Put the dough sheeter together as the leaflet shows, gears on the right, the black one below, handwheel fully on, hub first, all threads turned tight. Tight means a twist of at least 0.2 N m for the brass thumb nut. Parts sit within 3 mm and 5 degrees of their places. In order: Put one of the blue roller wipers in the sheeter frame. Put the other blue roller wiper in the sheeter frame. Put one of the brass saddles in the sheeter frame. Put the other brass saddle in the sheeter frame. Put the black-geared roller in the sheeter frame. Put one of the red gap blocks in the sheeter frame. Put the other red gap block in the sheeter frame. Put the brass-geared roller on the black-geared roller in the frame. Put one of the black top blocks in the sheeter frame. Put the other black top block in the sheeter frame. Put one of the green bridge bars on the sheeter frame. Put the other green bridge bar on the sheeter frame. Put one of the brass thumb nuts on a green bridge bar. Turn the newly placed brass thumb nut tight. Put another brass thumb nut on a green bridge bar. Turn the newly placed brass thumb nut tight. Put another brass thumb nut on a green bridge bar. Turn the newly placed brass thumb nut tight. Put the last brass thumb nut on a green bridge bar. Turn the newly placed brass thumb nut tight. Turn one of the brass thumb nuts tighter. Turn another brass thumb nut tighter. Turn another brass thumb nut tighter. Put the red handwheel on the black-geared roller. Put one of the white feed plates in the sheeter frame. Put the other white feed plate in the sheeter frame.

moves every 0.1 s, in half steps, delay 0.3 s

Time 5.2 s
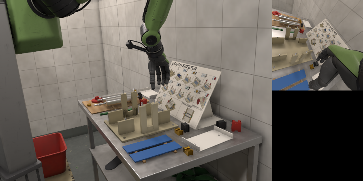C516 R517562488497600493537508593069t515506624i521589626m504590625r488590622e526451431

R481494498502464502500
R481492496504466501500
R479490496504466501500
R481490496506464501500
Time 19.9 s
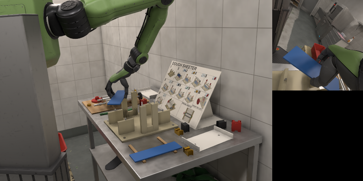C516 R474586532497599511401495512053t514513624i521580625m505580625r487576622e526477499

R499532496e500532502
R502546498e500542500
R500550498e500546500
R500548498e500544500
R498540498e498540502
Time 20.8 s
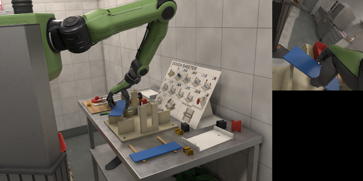C516 R474600531497599511401495513053t514513624i521580625m505580625r487576622e526491499

hold
hold
R502498500502498500500t500521497r500501500
R502496500502496502500
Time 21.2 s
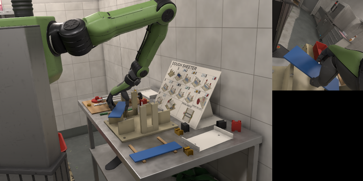C516 R474601531497599511401495512053t516513624i521581625m504580625r488575622e526492499

Rr499499499
hold
hold
R500504498t500521497r500498500
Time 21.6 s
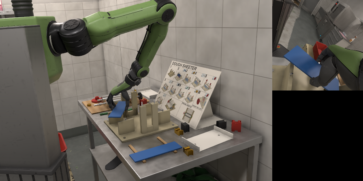C516 R474601532496599512401495511053t516513624i521581625m503580625r488576622e526492499

R500516498e498516502
R502530498e498530502
R502536498e498536502
R500530498e498530502
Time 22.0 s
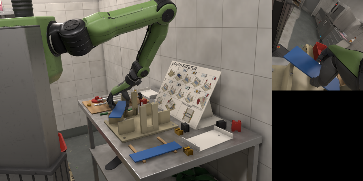C516 R474601532496599512401494511053t516513624i521580625m503580624r487575621e526493499

R500514498
R499502496
Rt499522497m501494499
hold
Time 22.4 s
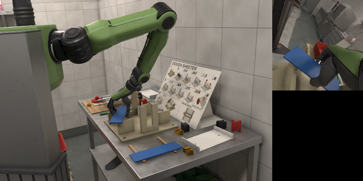C516 R474609532496599512401494511053t515513624i521580625m503580624r488575622e526500499

hold
Rt500513498i500493499m500496499r500499500
Rt500502500i500499500m500499500
Rt501499500i500501500m500501500r500501500
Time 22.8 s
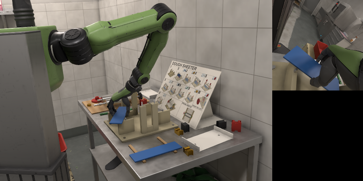C516 R474609532496599512401495511053t515513624i521580625m504580625r488575622e526500499

R500500498t501498500i500503500m500502500r500503500
Rt500497500i500504500m500504500r500505500
Rt500494500i500506500m500506500r500509500
Rt500492500i500507500m500507500r500513500
Rt500495500
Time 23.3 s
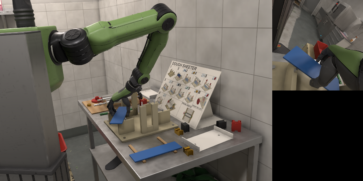C516 R474609532496599512401495511059t515510624i521584625m504583625r488578622e526500499

hold
Rm500501501
hold
Rm500501500
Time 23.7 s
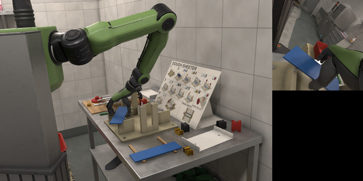C516 R474609532496599512401494511072t515503624i521590625m504589625r487590622e526500499

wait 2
R499496496
R499486496e498486502
R501470496e498470502
R501456496e498456502
R501446496e498450502
R501444496e497450503
R503446495502500498500e498452502
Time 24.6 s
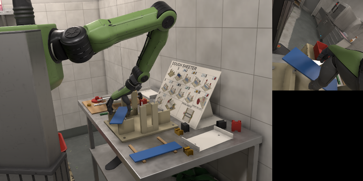C516 R474606532496599512401495511073t515503624i521590625m504591625r487591622e526497499

R503452493502500498500e498456502
R502454491e500458500
R502462491e502462500
R503478493e502476500
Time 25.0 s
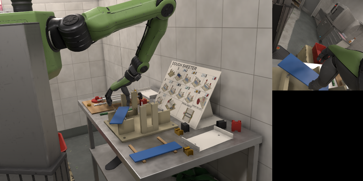C516 R474593533496599512401494510073t515503624i521590625m504591625r487591622e525484499

hold
hold
hold
hold
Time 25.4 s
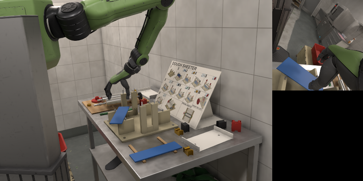C516 R474587532496599512401495510073t515503624i521590625m504591625r487591622e526478499

hold
B500500502
B501500509
B502500519
